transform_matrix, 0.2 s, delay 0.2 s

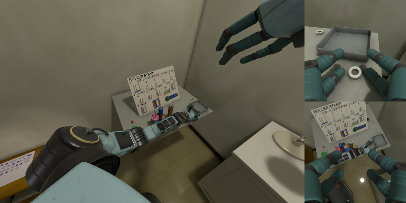R 446 74 533, 42 50 -75, 76 -65 0, 42, tips 19 -29 131, 19 29 131, -19 29 131, -19 -28 131. L 736 154 27, 92 -20 -34, -21 -98 0, 35, tips 19 26 131, 19 -26 131, -19 -26 131, -19 26 131. Base. Head 40 41. Camera 116 55 607, 57 49 -66, 65 -76 0
right matrix: 0.491 0.761 0.424 0.446 0.573 -0.649 0.500 0.074 0.656 -0.003 -0.755 0.533; gripper: 0.042; thumb: 0.019 -0.029 0.131; index: 0.019 0.029 0.131; middle: -0.019 0.029 0.131; ring: -0.019 -0.028 0.131
left matrix: 0.328 -0.208 0.922 0.736 -0.072 -0.978 -0.196 0.154 0.942 -0.002 -0.335 0.027; gripper: 0.035; thumb: 0.019 0.026 0.131; index: 0.019 -0.026 0.131; middle: -0.019 -0.026 0.131; ring: -0.019 0.026 0.131
base: 0.000 0.000 0.000
head: 0.706 0.720

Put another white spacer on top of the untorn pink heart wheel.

right matrix: 0.492 0.761 0.423 0.447 0.574 -0.649 0.500 0.074 0.655 -0.003 -0.756 0.532; middle: -0.019 0.028 0.131; ring: -0.019 -0.029 0.131
left matrix: 0.333 -0.208 0.919 0.736 -0.072 -0.978 -0.195 0.155 0.940 -0.001 -0.341 0.024; gripper: 0.023; thumb: 0.019 0.019 0.131; index: 0.019 -0.018 0.131; middle: -0.019 -0.019 0.131; ring: -0.019 0.022 0.131
